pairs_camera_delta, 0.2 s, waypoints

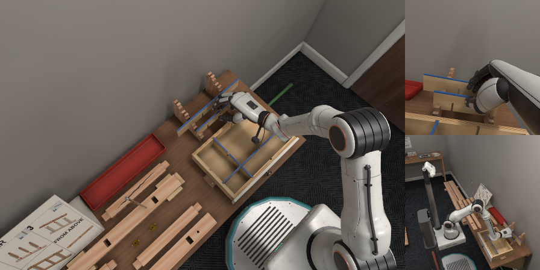R 73 -95 1210, -62 15 77, -44 -88 -17, 22, tips 21 45 177, 34 88 178, 9 88 178, -14 57 94, -31 56 85. Base. Camera 1257, 1 -33 -94

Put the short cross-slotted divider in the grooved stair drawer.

position x=-7 y=-1 z=+12 grip=+1 thumb thumb_x=+0 thumb_y=+0 thumb_z=+0 middle middle_x=+0 middle_y=+0 middle_z=+0 ring ring_x=+0 ring_y=+0 ring_z=+0 little little_x=+0 little_y=+0 little_z=+0 | base forward=+0 left=+0 turn_left=+0.0
